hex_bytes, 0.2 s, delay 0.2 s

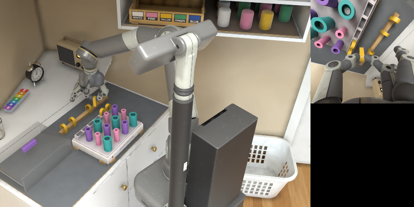R -277 1014 1316, -4 98 19, -99 -6 15, 9, tips 0 -18 175, 30 97 175, 0 14 177, -30 101 174. Base. Camera 1986, 1 62 78, 100 -1 0

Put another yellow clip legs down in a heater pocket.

8AE79C8E483C7E494BFFF8008008008008008008008008008007F2804800800800
